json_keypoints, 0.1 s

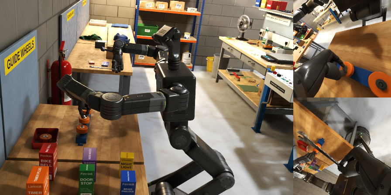R 337 -332 224, -1 100 0, 0 0 -100, 0, tips 16 40 124, 17 50 125, 6 45 63, -10 43 56, -22 42 51. L 489 55 79, 0 -1 -100, 69 72 -1, 1, tips 16 -35 124, 16 -59 126, 6 -45 63, -10 -42 56, -22 -41 51. Base. Camera 372 1543 782, -13 -92 -36, -99 10 10
{"right": {"points": [337.7, -452.4, 224.7, 337.0, -332.4, 234.5, 337.0, -332.5, 214.5], "thumb": [15.8, 39.6, 123.5], "index": [16.8, 50.2, 125.2], "middle": [6.4, 44.6, 62.9], "ring": [-10.0, 43.0, 56.0], "little": [-22.1, 42.1, 50.6]}, "left": {"points": [489.0, 55.8, 199.0, 496.6, 62.4, 79.0, 481.9, 46.9, 79.1], "thumb": [16.3, -35.4, 124.4], "index": [15.7, -58.5, 125.6], "middle": [6.3, -44.9, 62.9], "ring": [-10.0, -42.4, 56.1], "little": [-21.6, -41.4, 50.8]}, "base": [0.0, 0.0, 0.000]}

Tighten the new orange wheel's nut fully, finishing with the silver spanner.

{"right": {"points": [337.8, -452.5, 224.9, 337.1, -332.5, 234.8, 337.1, -332.5, 214.8], "thumb": [18.8, 69.3, 109.2], "index": [23.1, 20.4, 108.9], "middle": [6.5, 44.1, 63.2], "ring": [-10.2, 42.4, 55.9], "little": [-21.7, 42.1, 50.5]}, "left": {"points": [489.2, 54.7, 198.2, 499.4, 57.5, 78.3, 480.1, 52.0, 78.2], "thumb": [16.3, -46.3, 120.9], "index": [17.8, -46.5, 121.5], "middle": [6.3, -45.0, 63.0], "ring": [-10.5, -41.9, 56.5], "little": [-21.2, -41.4, 50.7]}}
